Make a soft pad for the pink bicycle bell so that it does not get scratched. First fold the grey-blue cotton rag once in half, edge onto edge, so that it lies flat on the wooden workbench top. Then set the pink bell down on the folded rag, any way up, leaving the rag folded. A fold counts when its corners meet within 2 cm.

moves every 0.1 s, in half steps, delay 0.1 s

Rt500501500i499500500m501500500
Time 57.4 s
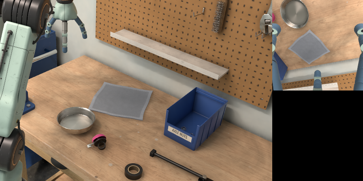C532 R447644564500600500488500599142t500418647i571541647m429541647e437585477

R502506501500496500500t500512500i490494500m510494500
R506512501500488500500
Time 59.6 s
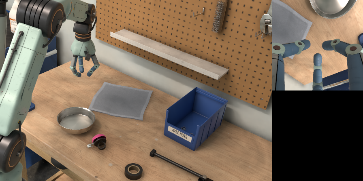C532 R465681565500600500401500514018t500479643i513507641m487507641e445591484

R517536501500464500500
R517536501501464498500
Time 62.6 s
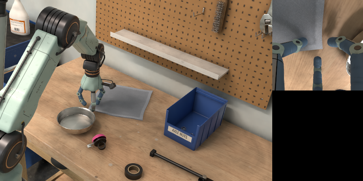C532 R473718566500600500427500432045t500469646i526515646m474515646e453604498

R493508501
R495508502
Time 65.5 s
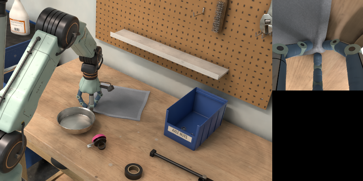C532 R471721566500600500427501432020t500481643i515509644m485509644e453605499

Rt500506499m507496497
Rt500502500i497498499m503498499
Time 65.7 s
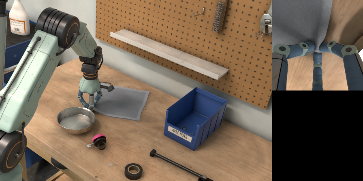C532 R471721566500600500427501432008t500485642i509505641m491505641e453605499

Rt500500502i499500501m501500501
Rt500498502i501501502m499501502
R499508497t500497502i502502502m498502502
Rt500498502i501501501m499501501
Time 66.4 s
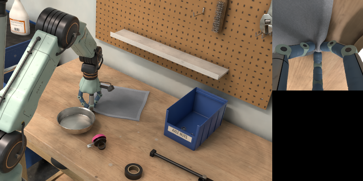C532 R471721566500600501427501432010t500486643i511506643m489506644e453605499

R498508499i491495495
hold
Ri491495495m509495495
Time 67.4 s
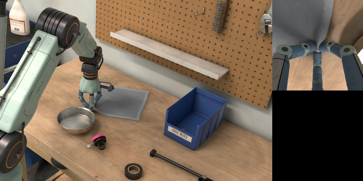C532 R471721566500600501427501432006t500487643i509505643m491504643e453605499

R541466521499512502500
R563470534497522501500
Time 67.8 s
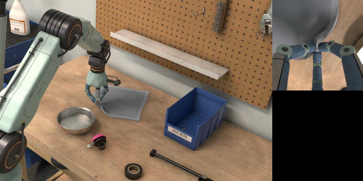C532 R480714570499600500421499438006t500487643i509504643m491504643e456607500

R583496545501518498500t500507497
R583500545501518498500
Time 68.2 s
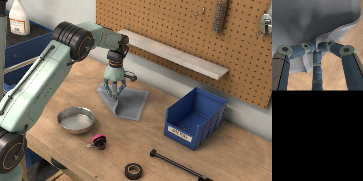C532 R498713580499600499413499450006t500487644i509504643m491504643e463620506

R574500526520524490500
R570502515521526488500
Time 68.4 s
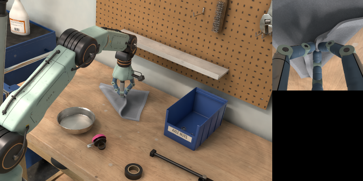C532 R507713584501600503410503457005t500487644i509504643m491504643e467625508

R568502497515528492500t500507497m510495495
R564500477507530499500i489495495
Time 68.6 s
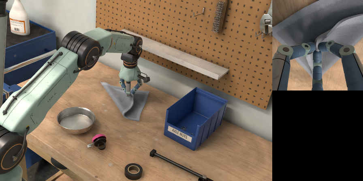C532 R515713586506599511406509466005t500488644i509504643m491504643e469626507

R554496459498532504500
R540496448492532507500t500508496
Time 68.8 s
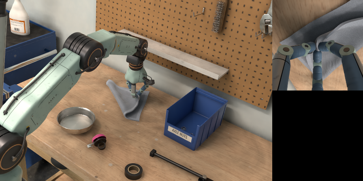C532 R522713584508599513403511477005t500488644i510504643m492504643e472627505

R522496448489530510500i488495494m510495494
R509498447485528513500
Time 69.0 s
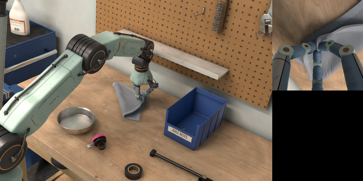C532 R526713578507599509401508489005t500488644i510503644m492504643e474627503

R495498440489530510500
R481500436492532507500
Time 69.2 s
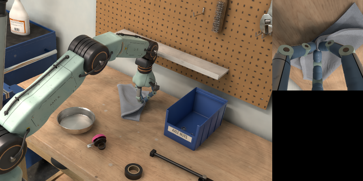C532 R527713572502600504400502499005t500488644i510503644m492504643e476627502

R464498439496532505500
R456502448497530501500m510494494
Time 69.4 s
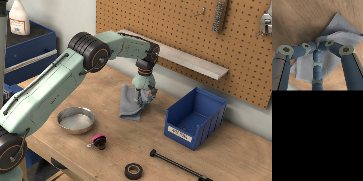C532 R525713565500600501401500512005t500488644i510503644m492504643e475622498

R460502463497524501500
R469502477499516502500
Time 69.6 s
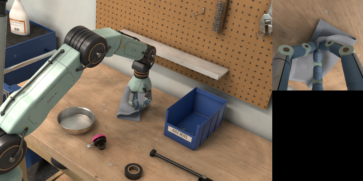C532 R520713559500600501403500523005t500488644i510503644m492504643e473615494

R484502488
Rm510494494
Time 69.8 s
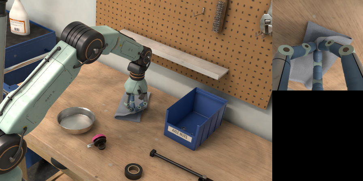C532 R517713556499600500405499530005t500488644i510503644m492504643e472612493

hold
hold
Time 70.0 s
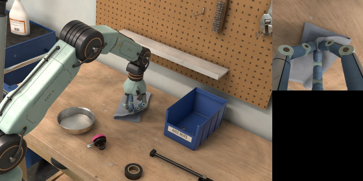C532 R516713556499600501405499530005t500488644i510503644m492504643e471611492

R499504502498506499500
R499510502498510499500
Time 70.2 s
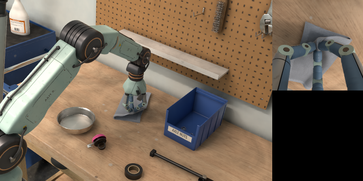C532 R516713556499600500405499530005t500488644i510503644m493504644e471611492

R499512502499510497500
R501510503501508498500
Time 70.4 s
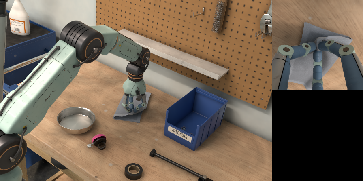C532 R516714556499600500406499534005t500488644i510503644m493504644e471612493

Rt500505498i491499496m505497496
Rt500498501i500503501m497502501
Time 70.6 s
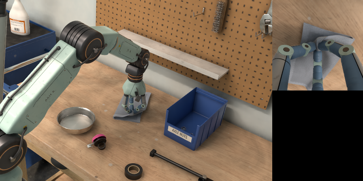C532 R516715556500600500407500537005t500488644i511503644m493504644e471612493

Rt500493502i506507503m491505503
Rt500492502i507507503m490506503
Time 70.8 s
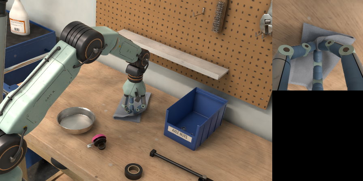C532 R516715557500600500407500537006t500488645i511503644m492505644e472612493

Ri507506502
Ri503502501m497502501
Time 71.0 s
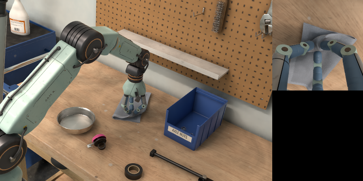C532 R516715557500600500407500537018t500482646i514508646m486508646e472612493

hold
R501500498
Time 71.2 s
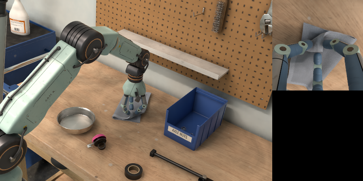C532 R516715557500600500407500537025t500480647i518510647m483510647e472612493

R506500487
R514500475
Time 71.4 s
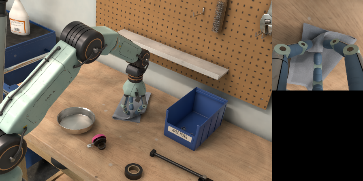C532 R516715556500600500407500537024t500480647i517510647m483510647e472612493

R518498471
R520498472
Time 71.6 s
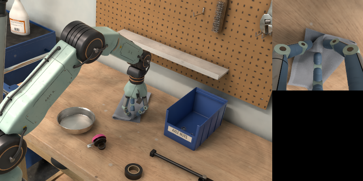C532 R518715553500600500407500537024t500480647i517510647m483510647e472611492

R518498471
R518500471
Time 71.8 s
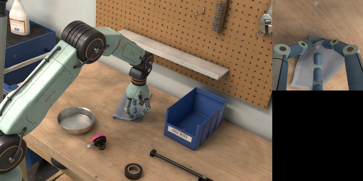C532 R520715550500600500407500537024t500480647i517510647m483510647e473611490

R517498473
R513498477
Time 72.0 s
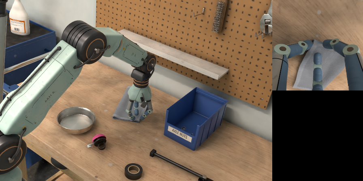C532 R522715547500600500407500537024t500480647i517510647m483510647e474610488

R509500486
hold
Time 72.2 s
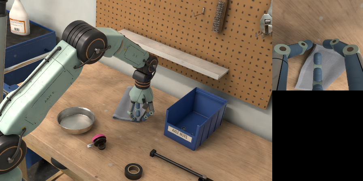C532 R523715544500600500407500537024t500480647i517510647m483510647e474609487

R500500500
hold
R499500497
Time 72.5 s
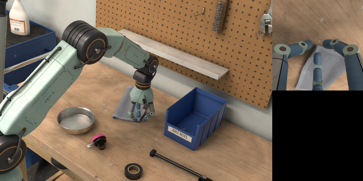C532 R524715544500600500407500537024t500480647i517510647m483510647e474609486

R501502487
R503506479
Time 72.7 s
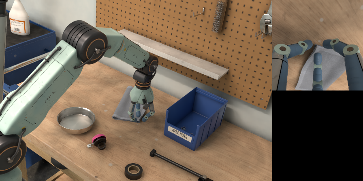C532 R524715544500600500407500537024t500480647i517510647m483510647e474609486

R502510481
R501514487
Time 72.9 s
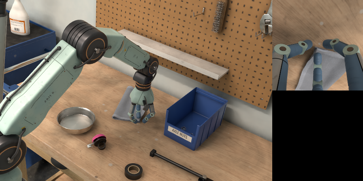C532 R524716542500600500407500537024t500480647i517510647m483510647e474608485

R502518492
R502518496
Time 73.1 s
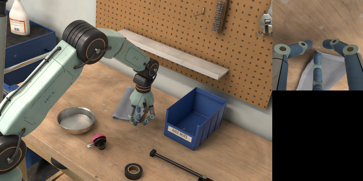C532 R524717540500600500407500537024t500480647i517510647m483510647e475608485

hold
hold
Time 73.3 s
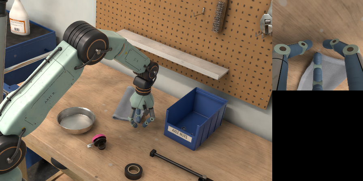C532 R524719540500600500407500537024t500480647i517510647m483510647e475609485

R500500500
hold
R500498500
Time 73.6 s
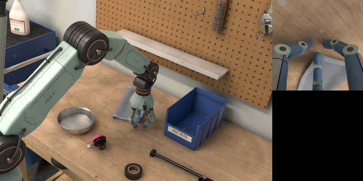C532 R524719540500600500407500537024t500480647i517510647m483510647e475609485

R500480500
R498460499t500495500i505503500m495503500
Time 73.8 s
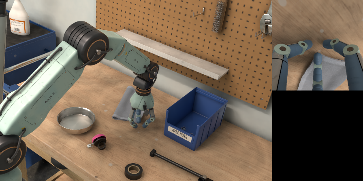C532 R524718540500600500407500537024t500480647i517510647m483510647e475608485

R494442495500498500500t500483500i515509500m485509500
R489430490500494500500t500474500i523513500m477513500
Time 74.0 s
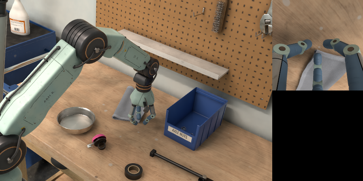C532 R524712540500600500407500536036t500474647i522513647m478513647e473605483

R478422481499490502500
R465422470499486502500
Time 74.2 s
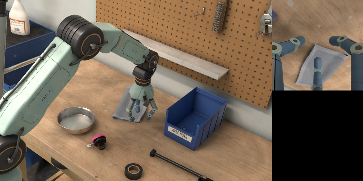C532 R522706538500600500406500534062t500460647i533519647m467519647e472603481

R448444456500482500500
R434470443500478500500
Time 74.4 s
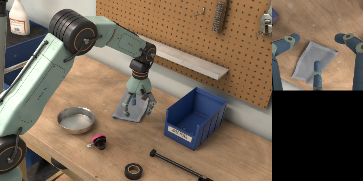C532 R518697535500600500404500529077t500453647i540523647m460523647e467598477

R428488437497478501500
R426498437497478501500
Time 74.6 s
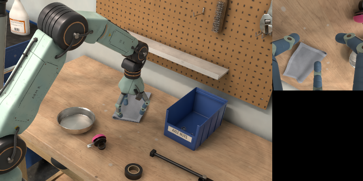C532 R510695528500600500402500520078t500453647i541523647m459523647e462591471

R426504437499478502500
R426508437499480502500
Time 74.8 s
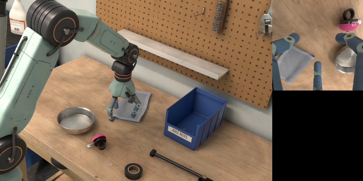C532 R502695521501600500401501512078t500453647i541523647m459523647e456587466

R432520442499484502500
R441530450499486502500
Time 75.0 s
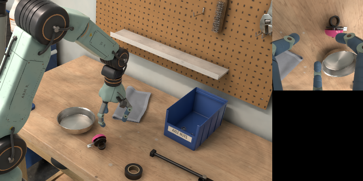C532 R494696515500600500400500505078t500453647i541523647m459524647e451583460

R457528464499490502500
R470520475500494500500
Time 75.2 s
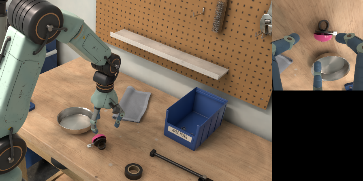C532 R488700510500600500400500500078t500453647i541523647m459524647e448581457

R486510487
hold
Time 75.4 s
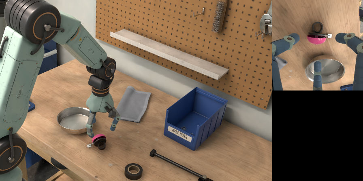C532 R485702507500600500400500499078t500453647i541523647m459524647e447581455

hold
hold
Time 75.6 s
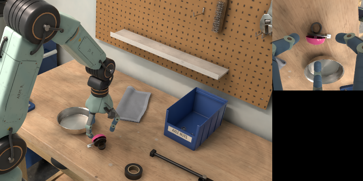C532 R485702507500600500400500499078t500453647i541523647m459524647e447581455

R504524502
R506546505499502502500
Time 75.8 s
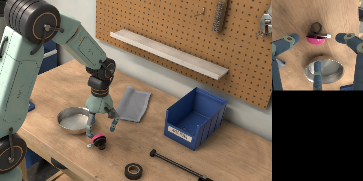C532 R485702507500600500400500499078t500453647i541523647m459524647e447581455

R506554505
R505548504
